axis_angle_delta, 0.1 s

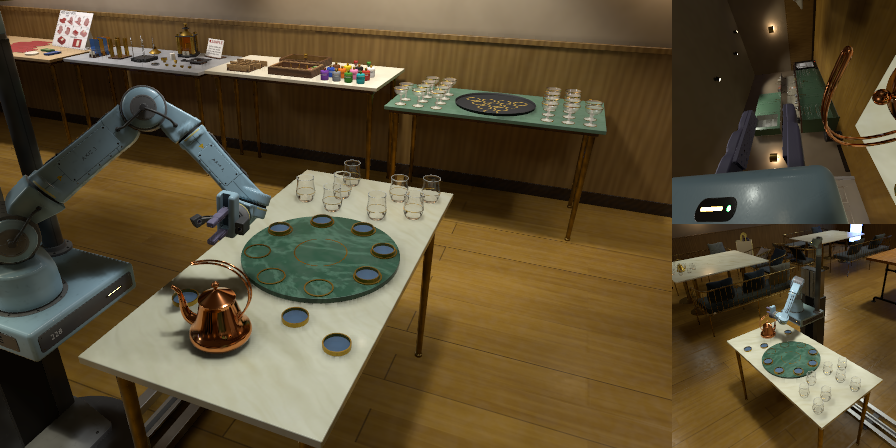R 502 145 253, 9 -100 1, -7 -2 -100, 32. Base. Camera 1135 -688 827, -34 82 -47, 92 38 0

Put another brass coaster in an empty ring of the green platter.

position: 0.0 0.0 0.4
